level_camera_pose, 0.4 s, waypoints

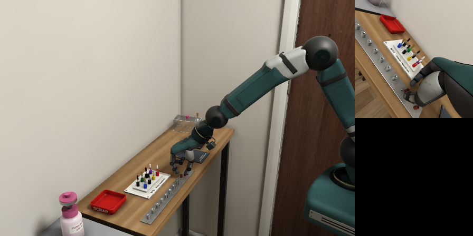R 13 629 1023, 0 100 0, -98 0 19, 8, tips 15 30 124, 16 63 125, 7 44 74. Camera 661, 0 39 92, 100 0 0
R503657506500600500402500519008t500500500i500500500m500500500

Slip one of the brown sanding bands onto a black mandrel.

R503660506500600500402500519005t500503500i500498500m500499500
